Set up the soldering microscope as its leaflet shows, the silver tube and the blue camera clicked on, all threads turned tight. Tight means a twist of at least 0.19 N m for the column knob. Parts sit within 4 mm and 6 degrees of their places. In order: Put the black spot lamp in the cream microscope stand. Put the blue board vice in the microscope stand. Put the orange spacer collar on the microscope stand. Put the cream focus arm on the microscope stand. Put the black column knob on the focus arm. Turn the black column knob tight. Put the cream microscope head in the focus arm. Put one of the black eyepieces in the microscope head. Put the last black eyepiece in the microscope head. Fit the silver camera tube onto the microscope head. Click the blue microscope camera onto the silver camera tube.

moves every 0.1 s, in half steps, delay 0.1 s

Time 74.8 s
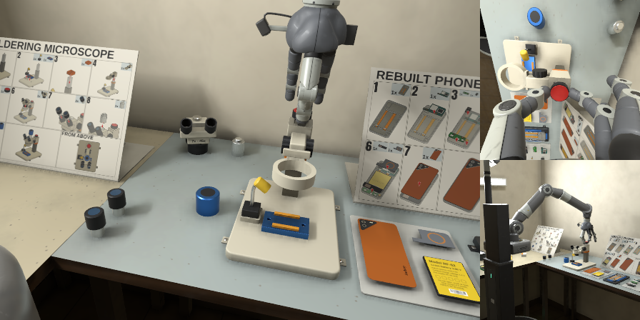C528 R532549398500600501528499596031t500471676i530594676m500525678r470594676e473440329

R499500502499604502500
R499500502500604500500
R499500502500602500500
R499500502499602502500
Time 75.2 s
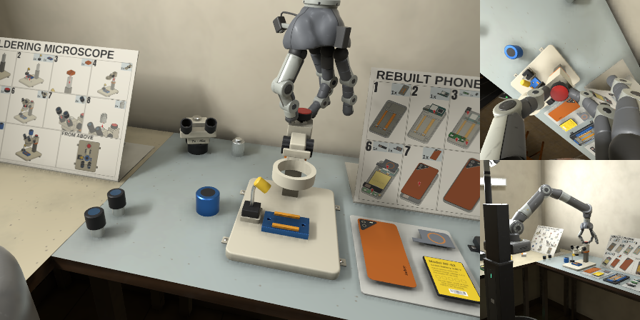C528 R532549398499600501588500548031t500470676i530594676m500525678r470594676e468442333

R498500503499604502500
R498500503500604500500
R498500503500604500500
R499500504500604500500e468522529
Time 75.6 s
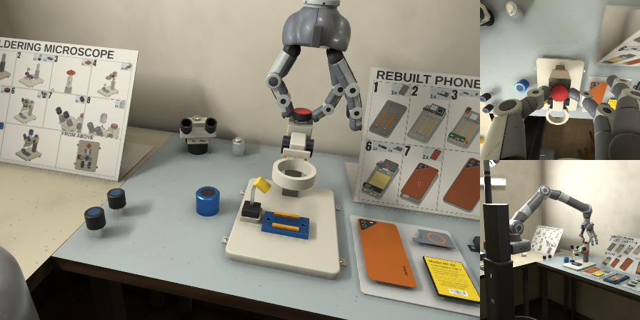C528 R532549397499600501596501471031t500471676i530594676m500525678r470594676e462445338

R499500504500604500500
R501500503500604500500
R501500503499602502500
R502500504499604502500
